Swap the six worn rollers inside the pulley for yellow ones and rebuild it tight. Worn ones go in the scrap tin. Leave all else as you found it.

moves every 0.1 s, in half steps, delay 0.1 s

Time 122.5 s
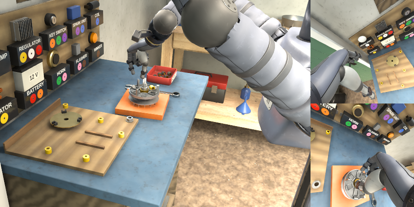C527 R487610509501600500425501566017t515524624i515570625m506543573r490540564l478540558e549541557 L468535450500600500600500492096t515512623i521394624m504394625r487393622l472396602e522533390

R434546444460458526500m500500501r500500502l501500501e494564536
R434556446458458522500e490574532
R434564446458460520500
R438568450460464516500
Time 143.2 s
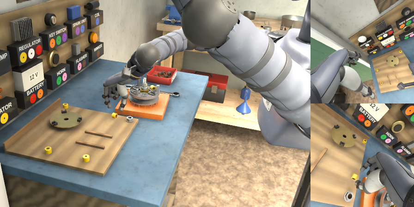C527 R472632490500600501408500540015t515526624i515568625m506543574r490540566l478539559e534587551 L468535450500600500600500492096t515512623i521394624m504394625r487393622l472396602e523534390

R500500500
hold
R500504500t500503500i499496500
R498518494t500504500i500495500
R496532490t500504500i500495500
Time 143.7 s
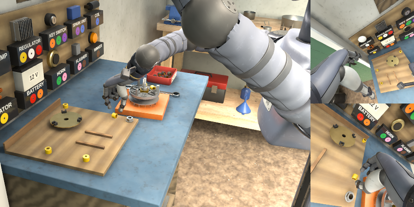C527 R471633490500600500409500542012t515527624i515566626m506543574r490540566l478539559e534588551 L468535450500600500600500492096t515512623i521394624m504394625r487393622l472396602e523534390

R498528492t500504500i500495500
R500516496i500495500
Rt500503500i501494500
Rt500503500i501494500
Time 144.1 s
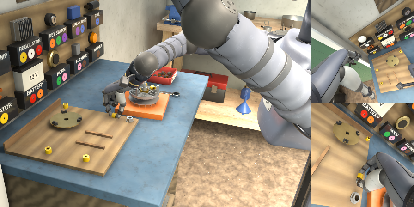C527 R471638489500600500409500542005t515532624i515560626m506543574r490540566l478539559e534591549 L468535450500600500600500492096t515512623i521394624m504394625r487393622l472396602e523534390

Rt500501500i500497500
Rt500504499i500495498m500500499
Rt501509497i502491496m500500497r500500497l501500498
R500498500500498500500t501513496i502488495
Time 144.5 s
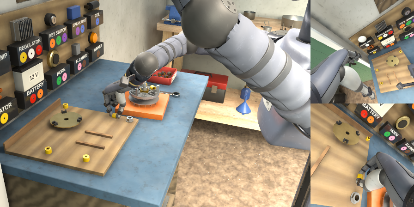C527 R471638489500600500409500542003t515532624i516557626m506543574r490540566l478539559e534591549 L468535450500600500600500492096t515512623i521394624m504394625r487393622l472396602e523534390

R502486504500494500500m500500497r500500497l501500497
R506470510504486502500i502488496m500500497r500500497
R514458522508472504500m500500497l500500498
R520452532510456506500m500500497r500500497l500500498
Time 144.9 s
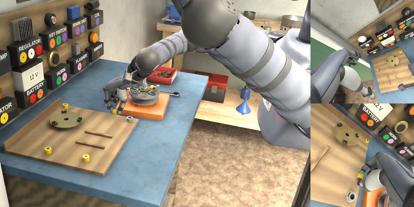C527 R471635490499600501407499537002t515533624i516557625m506543570r490540562l479539556e535589551 L468535450500600500600500492096t515512623i521394624m504394625r487393622l472396602e523534390

R526448544512444508500e546462576
R530448550514436510500m500500497r500501497l500501498
R534452554514432514500
R534458554512432516500t502513496m500500497r500501498l500501498
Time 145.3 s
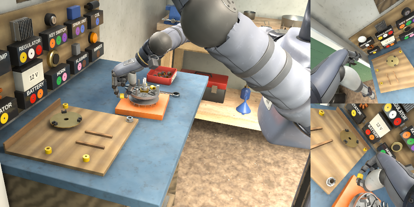C527 R477623500490599510401490492002t515533624i517557625m506544566r490541559l479540553e544582566 L468535450500600500600500492096t515512623i521394624m504394625r487393622l472396602e522533390

R532462556510432516500
R532470556508430516500m500501498r500501498l500501499
R532478554504432518500
R532486554502436518500e592496552
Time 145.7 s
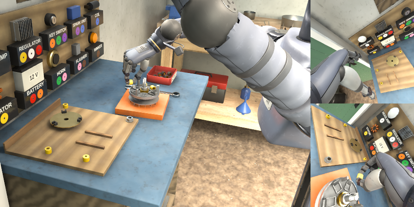C527 R484616512473596507419481444002t515533624i517557625m506544564r490542557l478541552e563581583 L468535450500600500600500492096t515512623i521394624m504394625r487393622l472396602e522533390

R528500550500444516500
R522516544498452514500
R512532528498468510500
R504542514498484506500
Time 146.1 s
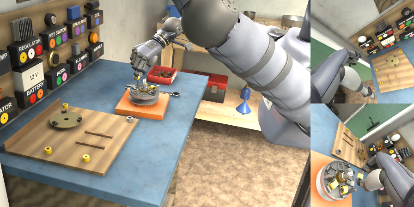C527 R489616520462592495446474420003t515533624i517557625m506545564r490542556l478541551e581582592 L468535450500600500600500492096t515512623i521394624m504394625r487393622l472396602e522533390

R502532504500494500500
R500514500
hold
hold
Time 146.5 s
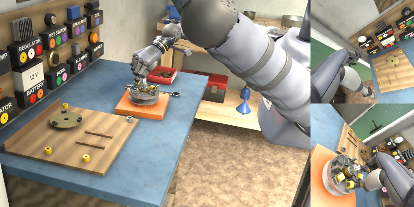C527 R489622522460591492453472416003t515533624i517557625m506545564r490542556l478541551e583584593 L468535450500600500600500492096t515512623i521394624m504394625r487393622l472396602e522533390

R502506498500502500500
R502512496500504500500
R502514496
R500510498502502500500
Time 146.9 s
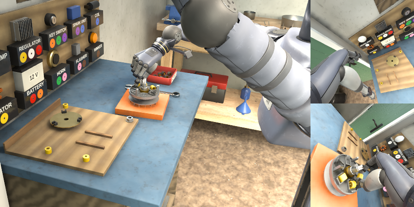C527 R489624521460592493451472417003t515533624i517557625m506545564r490542556l478541551e583585593 L468535450500600500600500492096t515512623i521394624m504394625r487393622l472396602e522533390

R500506500504504498500
R502502500508506496500t503512497m500500499r499501500
R500502496520504488500
R498502494530502482500
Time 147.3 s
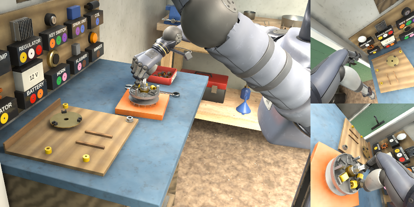C527 R490625522462593498448477418002t515533624i517557625m506545563r490542556l478541551e582584592 L468535450500600500600500492096t515512623i521394624m504394625r487393622l472396602e522533390

R494504494528498482500
R496506494522496486500e458480482
R498506498512498492500
hold
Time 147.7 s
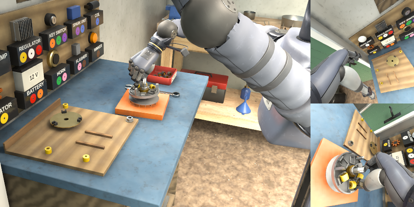C527 R489625521473595515448499415003t516533624i516557625m506545563r490543556l478541551e572581589 L468535450500600500600500492096t515512623i521394624m504394625r487393622l472396602e523533390

R502504500
hold
hold
R500498502496500502500
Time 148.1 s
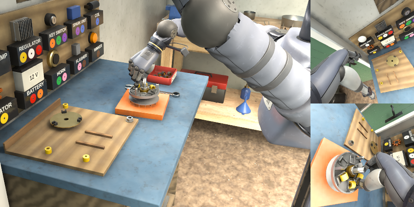C527 R489625521473595516448500415003t516533624i516557625m506545563r490543556l478541551e571580588 L468535450500600500600500492096t515512623i521394624m504394625r487393622l472396602e522533390

R502490504488502506500
R504486506478502512500
R506482508472504518500
R506488508474504518500
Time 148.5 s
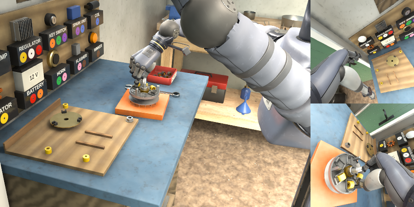C527 R489623521468594506447487416003t517533624i517557625m506545563r490543556l478541551e576581590 L468535450500600500600500492096t515512623i521394624m504394625r487393622l472396602e522533390

R504494506480504514500t500513496i501489496
R500500502488502508500
hold
hold
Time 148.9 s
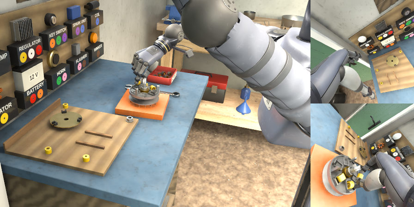C527 R490622522460591495447472420003t516533624i516557625m506545563r490543556l478541551e583584593 L468535450500600500600500492096t515512623i521394624m504394625r487393622l472396602e522533390

hold
R502508498
R502516496500498500500
R500516496
R500510500500500498500
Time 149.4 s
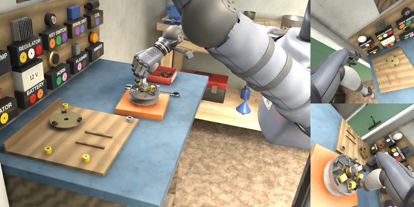C527 R490623522460591495447472420003t516533624i516557625m506545563r490543556l478541551e583584593 L468535450500600500600500492096t515512623i521394624m504394625r487393622l472396602e522533390

R502506500504504496500
R502502500508506494500
R498502498518504488500
R496502496528502482500
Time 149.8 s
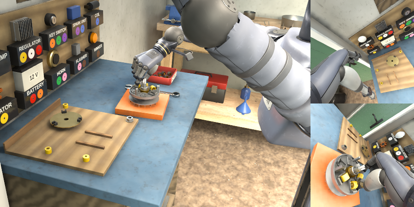C527 R490625522462592498445476420002t515534624i516557625m506545563r490543556l478541551e582584592 L468535450500600500600500492096t515512623i521394624m504394625r487393622l472396602e522533390

R494504494528498482500
R496506494522496484500
R498506498512498490500
hold
